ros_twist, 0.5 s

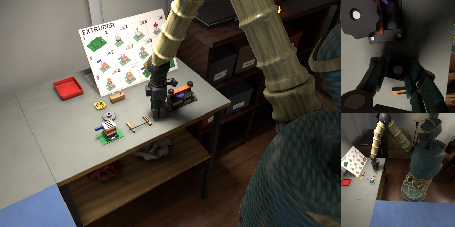R 567 -456 25, 2 0 -100, -44 90 -1, 39. Base. Camera 293 447 895, 17 -71 -68, -97 -26 2

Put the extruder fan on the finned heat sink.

twist: {linear: {x: 0.048, y: 0.061, z: 0.066}, angular: {x: -0.11, y: -0.19, z: 0.66}}
gripper: {position: 0.029}
cmd_vel: {linear: {x: 0.000, y: 0.000}, angular: {z: 0.000}}
